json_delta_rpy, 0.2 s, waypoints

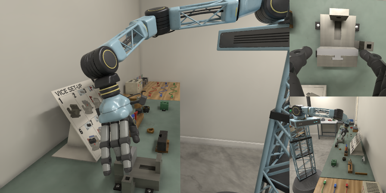R 190 656 103, -26 -18 -95, -64 76 3, 105, tips 0 -68 176, 30 109 169, 0 60 179, -30 109 169. Base. Camera -218 911 401, 76 -59 -26, -61 -79 0

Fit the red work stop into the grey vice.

{"arm": {"position": {"x": 22.3, "y": -17.2, "z": 33.0}, "rotation": {"roll": 2.0, "pitch": 0.4, "yaw": -6.8}, "grip": 0.64, "thumb": {"thumb_x": 0.0, "thumb_y": 1.3, "thumb_z": -0.1}, "index": {"index_x": 0.0, "index_y": 15.8, "index_z": -11.8}, "middle": {"middle_x": 0.0, "middle_y": -8.6, "middle_z": -0.5}, "ring": {"ring_x": 0.0, "ring_y": 15.8, "ring_z": -11.8}}}
